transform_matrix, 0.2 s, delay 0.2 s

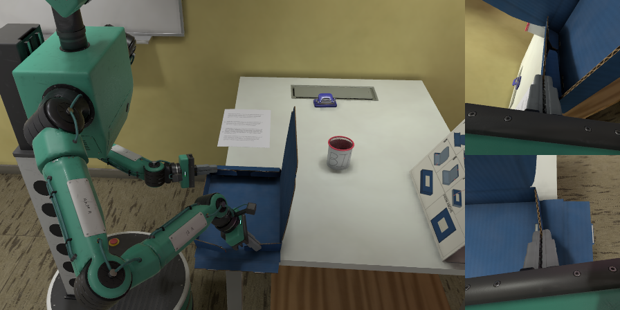R 564 -217 35, 60 10 -79, 15 -99 -1, 2. L 398 117 55, 94 33 -10, -1 -27 -96, 2. Base. Camera 590 -1125 1030, -8 80 -59, 100 8 -2
right matrix: 0.786 0.148 0.600 0.564 0.108 -0.989 0.101 -0.217 0.608 -0.015 -0.794 0.035; gripper: 0.002
left matrix: 0.347 -0.005 0.938 0.398 -0.903 -0.274 0.332 0.117 0.256 -0.962 -0.100 0.055; gripper: 0.002
base: 0.000 0.000 0.000

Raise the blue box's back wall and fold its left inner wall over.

right matrix: 0.850 0.175 0.497 0.569 0.132 -0.984 0.122 -0.219 0.510 -0.038 -0.859 0.042; gripper: 0.042
left matrix: 0.351 -0.011 0.936 0.399 -0.903 -0.269 0.335 0.117 0.248 -0.963 -0.104 0.055; gripper: 0.000
